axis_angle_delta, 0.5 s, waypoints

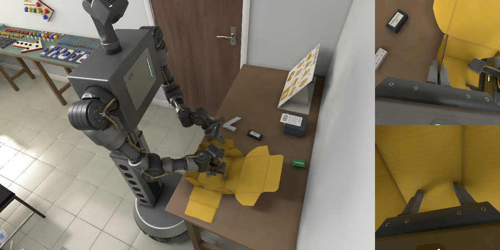R 423 -36 795, 0 0 -100, 100 -2 0, 76. L 431 122 904, 56 -2 -83, -4 -100 0, 3. Base. Camera 618 -680 1944, -29 62 -73, 95 30 -13

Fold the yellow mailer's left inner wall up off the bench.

right position: -0.1 -0.2 -0.6; rotation: -0.72 -0.56 -0.40 0.4; gripper: 7.6
left position: -1.7 0.5 0.0; rotation: -0.30 -0.13 0.95 1.5; gripper: 4.4
base: 0.0 0.0 0.0
